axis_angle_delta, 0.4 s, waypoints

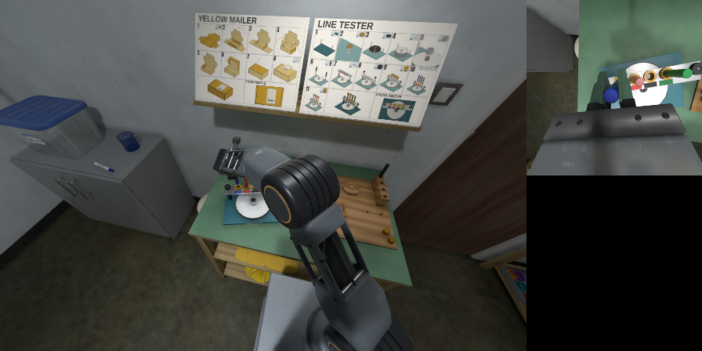R 512 416 215, 59 14 -80, 24 -97 0, 15. Base. Camera 17 184 774, 65 15 -74, 22 -98 0

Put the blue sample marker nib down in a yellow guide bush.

position: 0.0 -0.1 -3.9; gripper: 0.7
base: 0.0 0.0 0.0
